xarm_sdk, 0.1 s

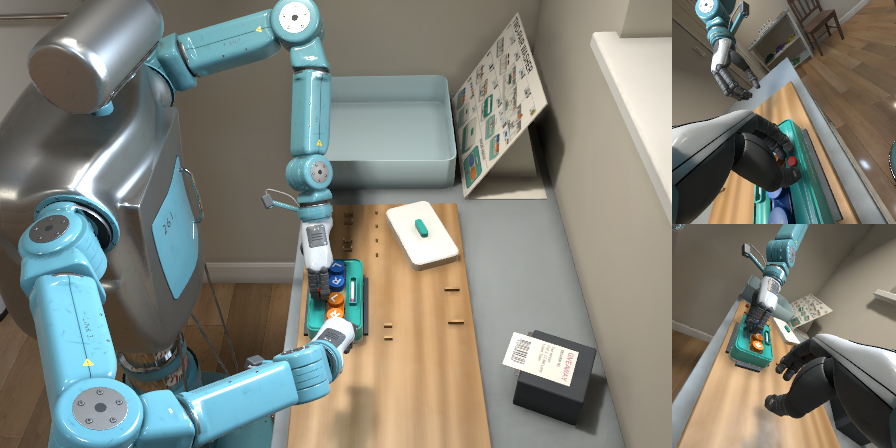R 431 -214 130, 0 25 -97, 42 88 22, 33, tips 15 23 125, 24 71 125, 6 71 125. L 385 -11 84, 0 0 -100, -24 97 0, 22, tips 15 -28 124, 24 -65 125, 7 -65 125. Base. Camera 513 -891 1067, -7 73 -68, 100 5 -5
right.set_servo_cartesian([430.9, -213.5, 130.1, 167.0, -5.9, 156.2])
right.set_gripper_position(297)
right.move_thumb(15.2, 22.5, 124.6)
right.move_index(24.0, 71.3, 125.1)
right.move_middle(6.1, 70.7, 125.1)
left.set_servo_cartesian([384.9, -10.6, 83.7, 179.9, -0.2, -166.1])
left.set_gripper_position(194)
left.move_thumb(15.0, -28.2, 124.1)
left.move_index(24.0, -65.1, 125.2)
left.move_middle(6.6, -65.2, 125.4)
base.move(0.0, 0.0, 0.0)

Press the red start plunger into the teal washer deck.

right.set_servo_cartesian([431.0, -213.6, 130.3, 166.9, -5.8, 156.0])
right.move_thumb(15.4, 22.8, 124.6)
right.move_index(23.9, 71.1, 125.0)
right.move_middle(6.2, 70.3, 125.1)
left.set_servo_cartesian([385.4, -9.8, 78.7, 180.0, -0.1, -166.0])
left.move_thumb(15.0, -27.8, 124.1)
left.move_index(23.6, -65.8, 125.4)
left.move_middle(6.6, -65.4, 125.4)
base.move(0.0, -0.1, 0.0)
